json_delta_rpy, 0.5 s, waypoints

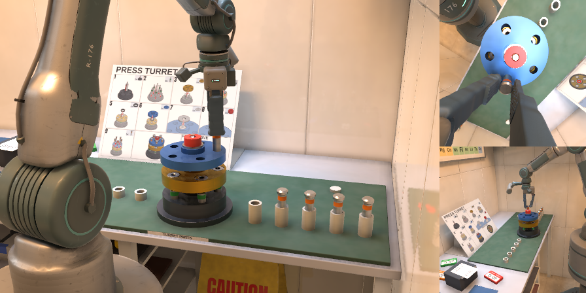R 517 31 209, 3 0 -100, 82 57 2, 24. Base. Camera -405 -563 556, 80 50 -34, 53 -85 -1

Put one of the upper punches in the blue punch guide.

{"arm": {"position": {"x": 0.3, "y": -0.5, "z": -23.0}, "rotation": {"roll": 0.0, "pitch": -0.1, "yaw": 0.0}, "grip": 0.17}, "base": {"forward": 0.1, "left": 0.0, "turn_left": 0.0}}
